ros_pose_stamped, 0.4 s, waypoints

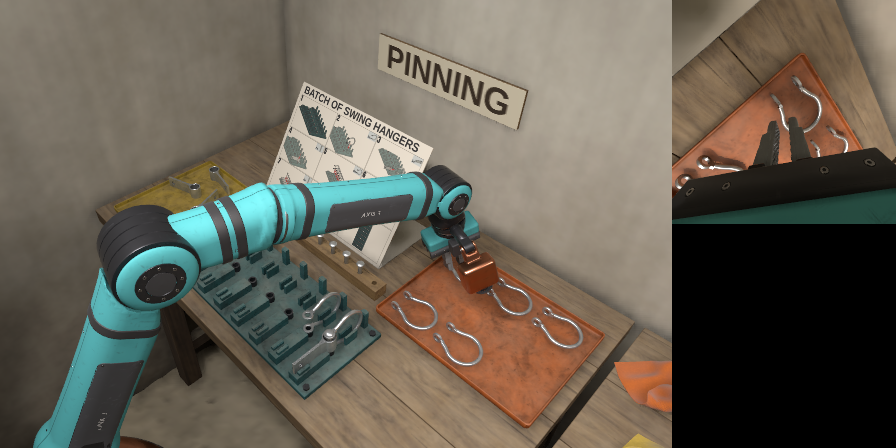R 942 -62 54, 28 -4 -96, 92 -27 28, 15. Base. Camera 258 -609 900, 42 62 -66, 83 -56 0
pose: {position: {x: 0.9424, y: -0.0624, z: 0.0541}, orientation: {x: 0.791, y: 0.596, z: 0.100, w: 0.101}}
gripper: {position: 0.0146}
base: {forward: 0.0000, left: 0.0000, turn_left: 0.000}

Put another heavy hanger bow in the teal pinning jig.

pose: {position: {x: 0.9513, y: -0.0619, z: 0.0208}, orientation: {x: 0.791, y: 0.596, z: 0.102, w: 0.096}}
